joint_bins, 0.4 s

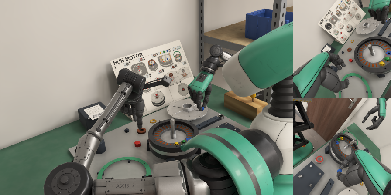R joints 64 41 -37 91 97 -99 -57, 492 -163 139, 0 0 -100, -16 99 0, 1, tips 16 36 123, 16 59 124, 7 45 62, -10 42 56, -22 42 51. L joints 92 61 -64 123 77 -80 37, 469 146 215, -1 1 -100, -91 41 2, 36, tips 15 -21 124, 24 -73 125, 6 -72 125, -10 -40 66, -21 -39 60. Torso joints 237. Base. Camera -269 554 742, 76 -46 -46, -56 -83 -9

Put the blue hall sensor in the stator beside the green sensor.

137 95 113 149 130 120 142 0 128 128 128 128 128 128 128 128 128 128 128 128 128 128 128 128 128 128 128 128 128 128 96 128 128 128 128 128 128 128 128 128 128 128 128 128 128 128 128 128 128 128
